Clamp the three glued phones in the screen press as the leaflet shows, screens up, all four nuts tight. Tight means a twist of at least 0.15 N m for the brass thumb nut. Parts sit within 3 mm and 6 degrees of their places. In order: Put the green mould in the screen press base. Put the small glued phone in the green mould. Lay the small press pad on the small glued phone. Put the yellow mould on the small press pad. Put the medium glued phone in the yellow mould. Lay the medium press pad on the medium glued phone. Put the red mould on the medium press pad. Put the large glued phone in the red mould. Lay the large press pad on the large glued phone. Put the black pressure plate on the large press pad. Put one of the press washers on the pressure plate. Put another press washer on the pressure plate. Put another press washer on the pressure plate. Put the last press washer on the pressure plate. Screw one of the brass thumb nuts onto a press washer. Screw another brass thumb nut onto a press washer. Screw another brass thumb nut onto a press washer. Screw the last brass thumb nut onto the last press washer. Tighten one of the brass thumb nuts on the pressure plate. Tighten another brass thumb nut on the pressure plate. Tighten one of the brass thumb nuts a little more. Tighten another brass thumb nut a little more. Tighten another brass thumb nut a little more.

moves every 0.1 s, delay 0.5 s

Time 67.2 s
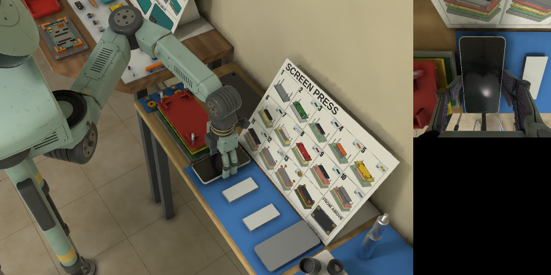C549 R509764454500600500549500413077e446692518

R492449510500513500500
R489451515500519500500e482493502
R486454520501524501500e483499504
R485463523501527501500e482504506
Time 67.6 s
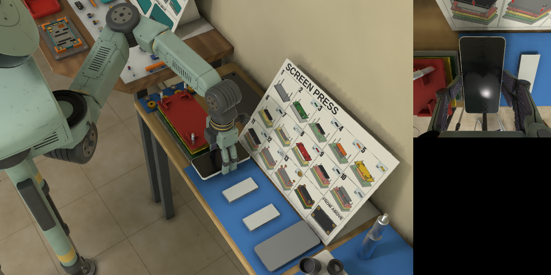C549 R509755455500600500547500412077e443687517

R485471524500530500500e482508507
R484481525500531500500e477503505
R484488525501531501500e474499504
R485495525501530501500e474498502
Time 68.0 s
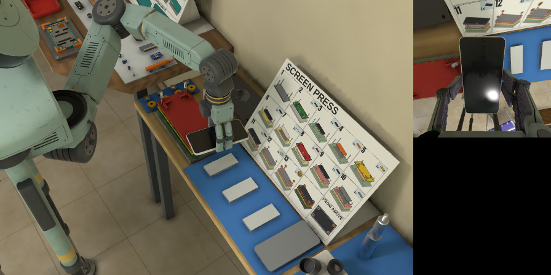C549 R505734460501600499526499404077e435683518

R485500525500531500500e473502503
R485506525500530500500e472504503
R484513525500530500500e471505502
R484523524500530501500e469505501
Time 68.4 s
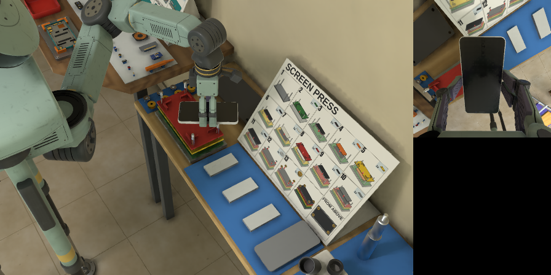C549 R499723471501600500483500401077e426685521

R484531523500529500500e472514502
R487540520501524500500e478528506
R491544514501517500500e486531506
R496536506500510500500
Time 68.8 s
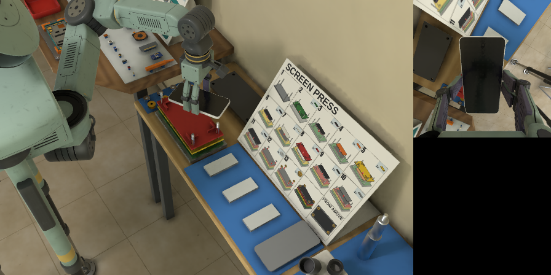C549 R493724481500600500442500419077e414686522

R498523502500504500500
R499510500
R500503500
hold
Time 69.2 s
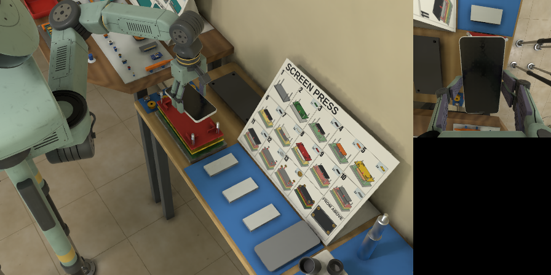C549 R487738490500600500416500445077e404696524

hold
hold
hold
hold
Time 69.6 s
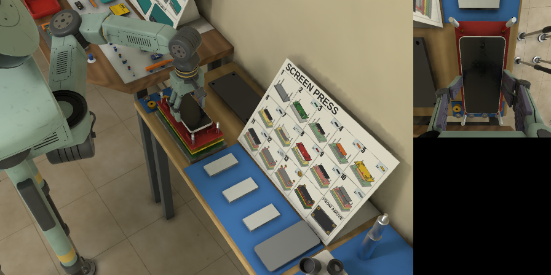C549 R486747491500600500413500451077e403699525

R500504499
R500508498
R500510499
R500509500
R500507500
R500507499500500500514
R500504499500500500512
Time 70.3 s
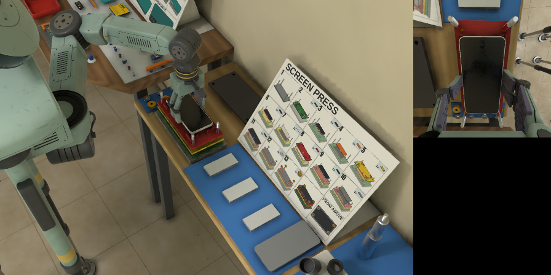C549 R486748491500600500413500451077e403700525

hold
hold
hold
hold
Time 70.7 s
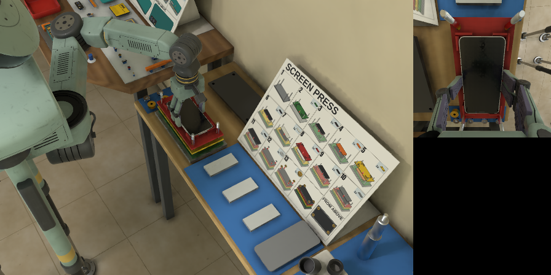C549 R486753491500600500413500451077e403702525

R501491499
R504481495500498500500
R511472484500493500500
R518470472500487500505
R524473462500483500500
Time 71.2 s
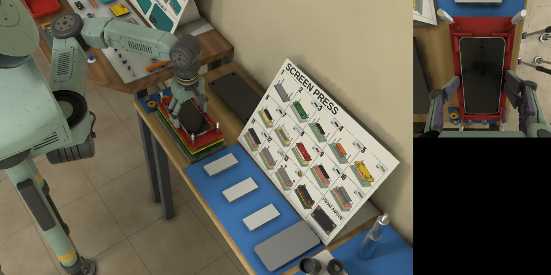C549 R486753491500600500413500451089e403702525

R527481458500481500500
R529488456500481500497
R529493457499481500500
R528496457499480499500e546483485
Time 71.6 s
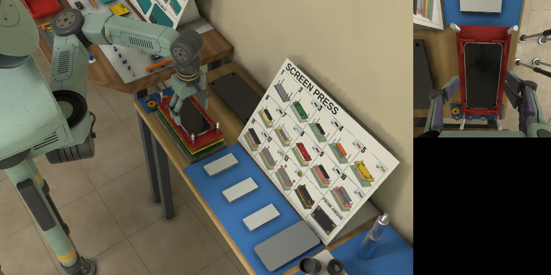C549 R489744486500600500417500445089e411694524

R529497456500480499500e551496486
R530500455500480500500e552499483
R529503456499481500500e551504481
R529503455499481499500e549506479
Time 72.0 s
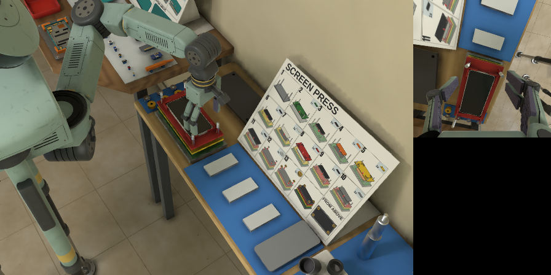C549 R500737468499600501434500424093e430683520

R529505455500480499500e546502475
R528506457500480499500e541499472
R529507455500480499500e544508470
R528508456500481499500e542511468
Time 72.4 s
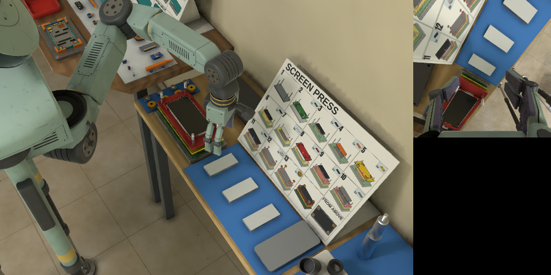C549 R512736450499600500459500409091e451681512

R529510455499480499500
R528511456499480499500
R528512457500481499500
R529515456500481499500
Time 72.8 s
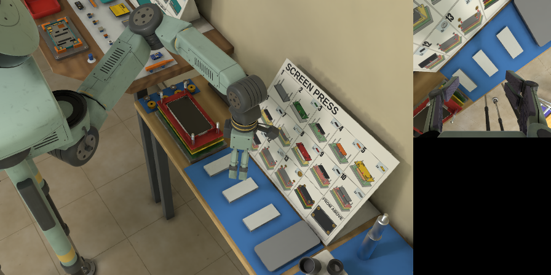C549 R524738430499600500487500401091e470683499

R530518456500480499500
R528523458500481499500
R525526463500483499500
R517526475499489499500
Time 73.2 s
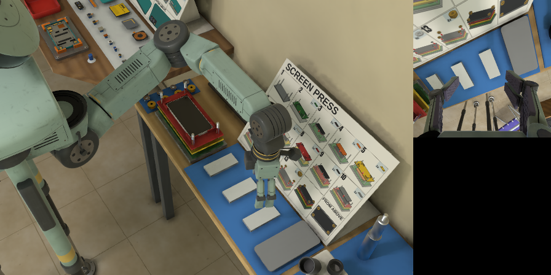C549 R535742411499600500516500401091e485685483

R509521489499494499500
R503513498
R501505500
hold
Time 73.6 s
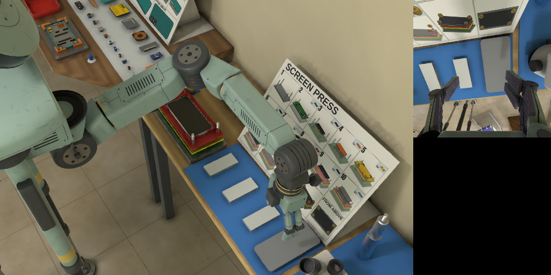C549 R546750393499600501542501409091e495689464

hold
hold
hold
hold
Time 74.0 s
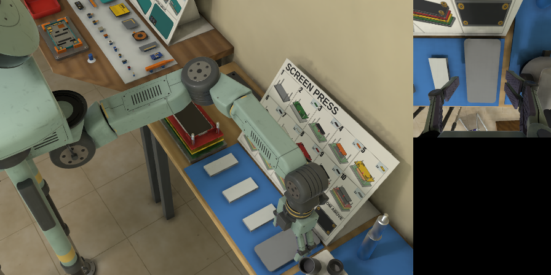C549 R549758388499600500549500413091e497692461

R500508500
R500515500500501500500
R499517500
R499513500
R499507500
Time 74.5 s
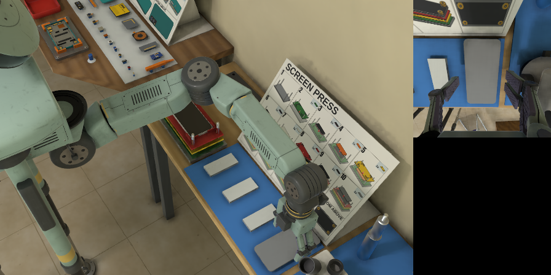C549 R549758388500600500549500413091e497692462

R500502500
hold
R500500500500500500474
hold
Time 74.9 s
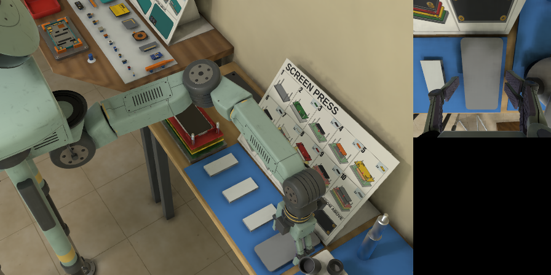C549 R549764388500600500548500413091e498694462

hold
hold
hold
hold
hold
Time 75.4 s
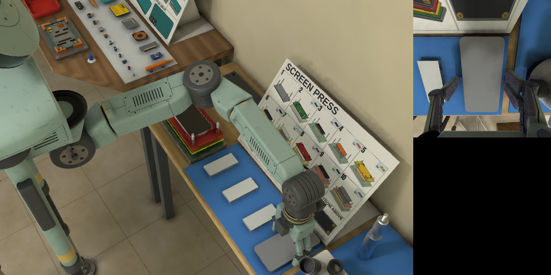C549 R549764388500600500548500413090e498695462

hold
hold
hold
R497495506500503500500
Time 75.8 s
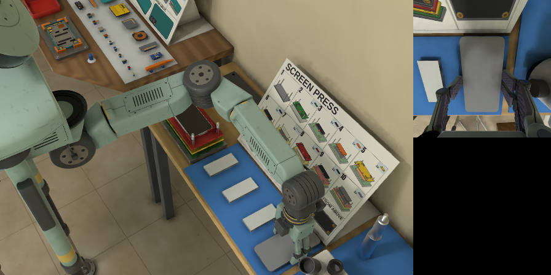C549 R549764388500600500548500413077e498695462

R492488514500506500500
R483480527500511500500
R476476536500516500500
R473475541500518500500
R472475543500519501500e472490542
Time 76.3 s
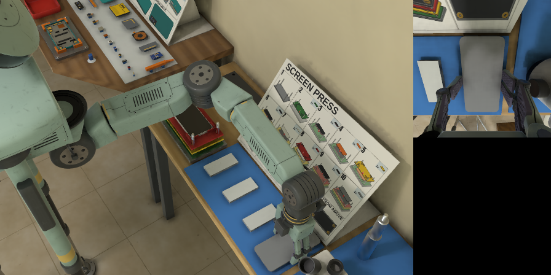C549 R549764388500600500548500412076e498694463

R471477545501520501500e470494541
R471478545501520501500
R472479545500519501500
R472479544500519502500
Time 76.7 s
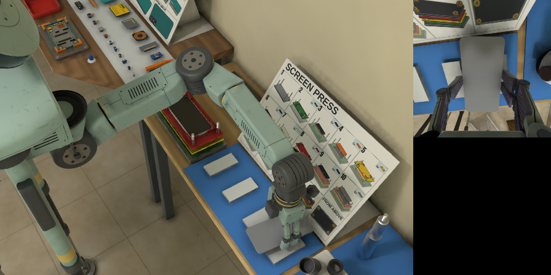C549 R542756400501600500531499405076e490688478

R471480545501520501500
R471482545501520501500
R471483545500520501500
R471484545500520501500
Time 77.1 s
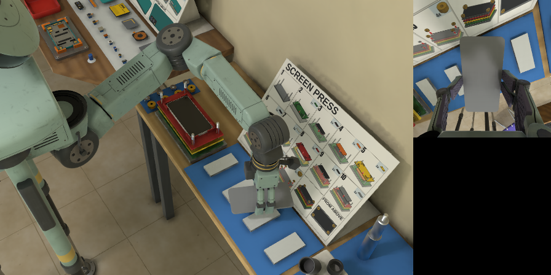C549 R530746419501600500503500400076e476686495

R470485546501520501500
R471486546501520501500
R471488546500520501500e451501517
R471491546500520501500e448498514
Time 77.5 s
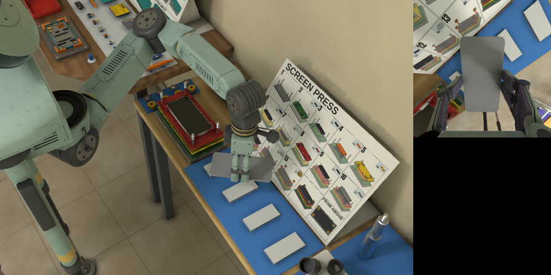C549 R519738438501600500475500403076e459686509

R471494545501520501500e446495510
R471498544500519501500e447499507
R471504544500519501500e446500504
R472512543500519501500e452509503
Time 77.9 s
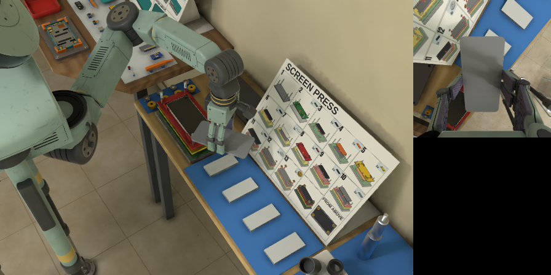C549 R507732457501600500448500414076e439689519

R477526537501516501500e457511502
R483535528501512500500e467510500
R490533516501507500500e481509500
R496524506500503500500e492509501
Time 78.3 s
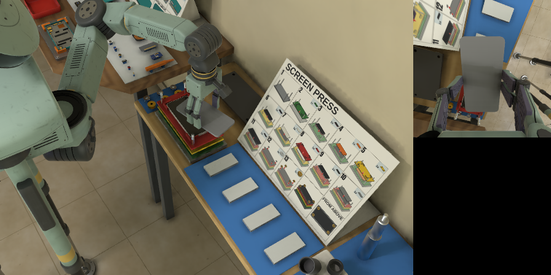C549 R495730476500600499426500432076e417688523

R499513501
R500505500
hold
hold
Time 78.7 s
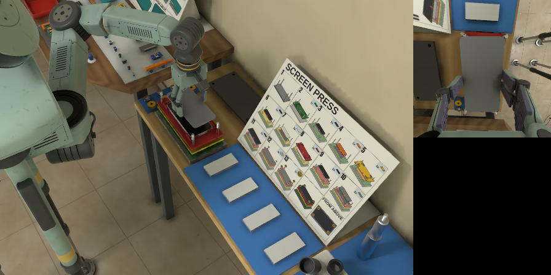C549 R487742491500600500414500450076e403693524

R500500500
hold
hold
R500505500
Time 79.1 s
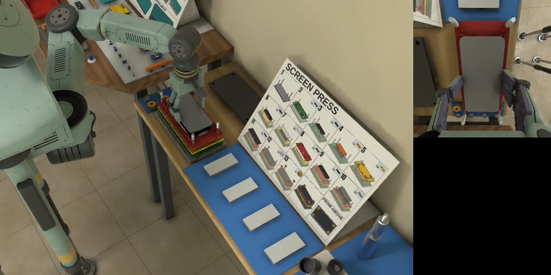C549 R486747491500600500413500451076e402694524

R500509500
R500510499
R500509499500500500514
R500506500500500500513
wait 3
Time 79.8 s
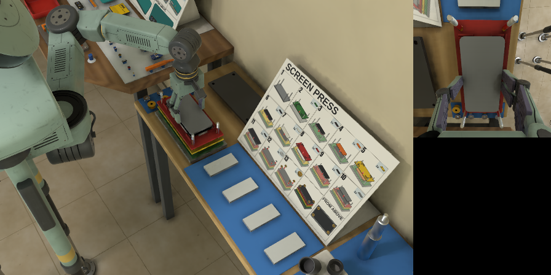C549 R486749491500600500413500451076e402696524

hold
R502492501
R505485505
R515483514
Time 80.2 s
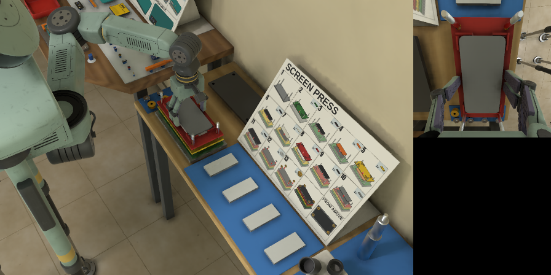C549 R486751491500600500413500451090e402696524

R526486523500499500531
R535493531
R538500535
R539506536501499500500
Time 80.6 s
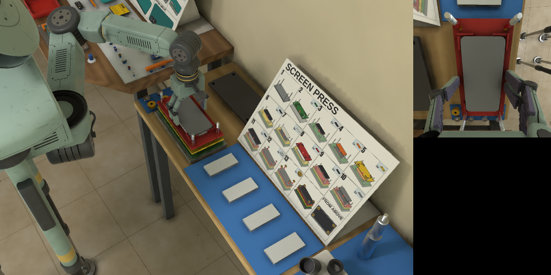C549 R487748492500600500413500451090e403695524

R538511534
R537515533501499499500
R537518533
R535520532501499499500
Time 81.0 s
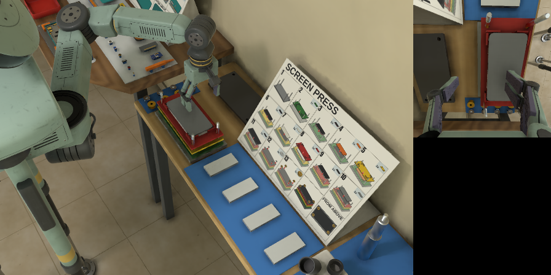C549 R500745503499600499413499450099e413694524

R531522527
R521520518501499499500
R511517510
R503510504
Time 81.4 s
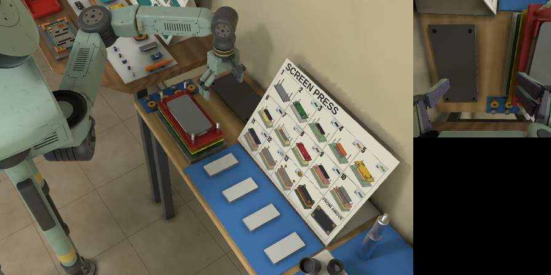C549 R517750517499600499414499449120e427698524

R501504501
hold
R500501500
hold
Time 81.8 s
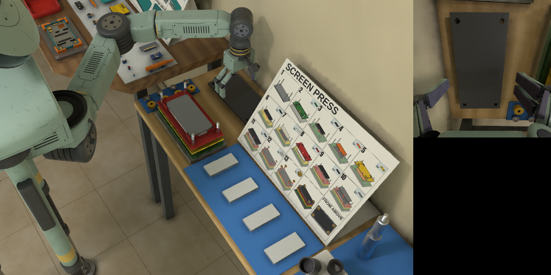C549 R526758525499600499415499448120e436702523

hold
hold
R501493498
R503488496
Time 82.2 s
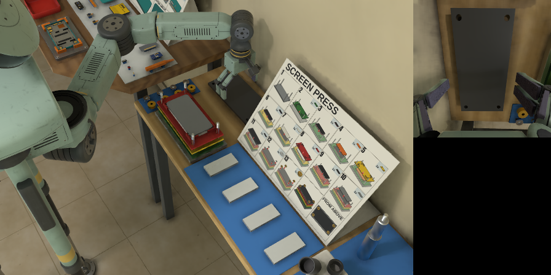C549 R526759525500600500415500448120e436702523

R505490493
R505497492
R503506493
R501512497
R501510500
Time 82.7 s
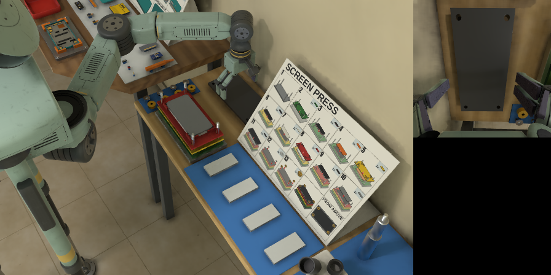C549 R526758525500600500415500448120e436701523

hold
R500500500
hold
hold
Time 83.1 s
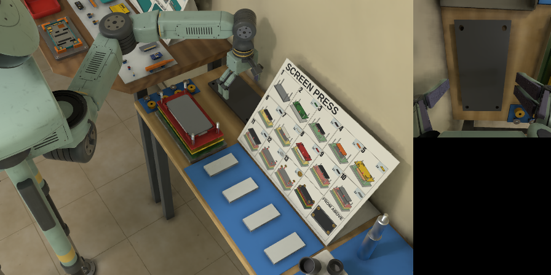C549 R528758522500600500415500448120e437702523

hold
R500505500
R500511500
R500516500
R500517500
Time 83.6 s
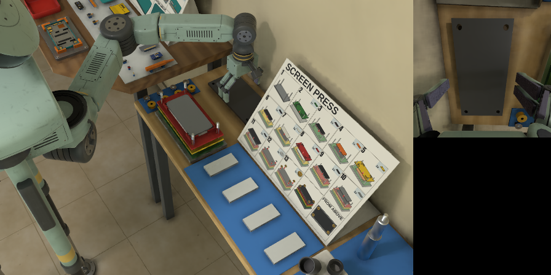C549 R528759522500600500415500448120e437702523

R500514499
R500510500
hold
hold
hold
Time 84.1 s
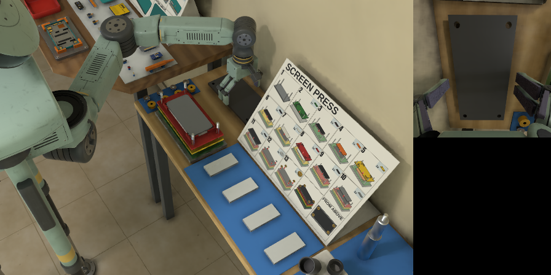C549 R528764522500600500415500448120e437705523

R500500500500500500478
hold
hold
hold
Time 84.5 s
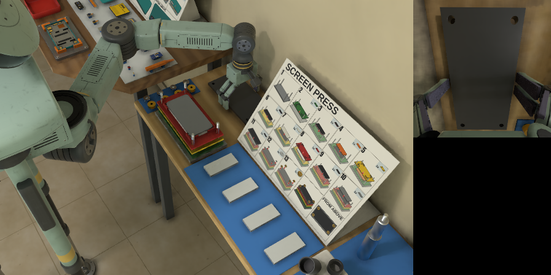C549 R528768522500600500415500448120e437706523

hold
hold
hold
hold
hold
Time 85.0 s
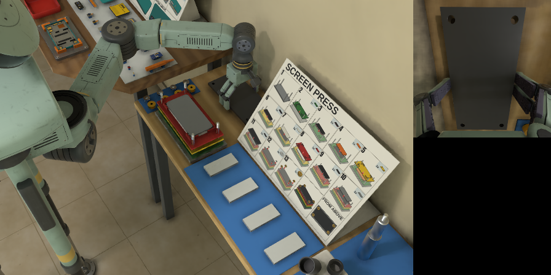C549 R528768522500600500415500448110e437706523

hold
R499490499
R497479497
R491463493
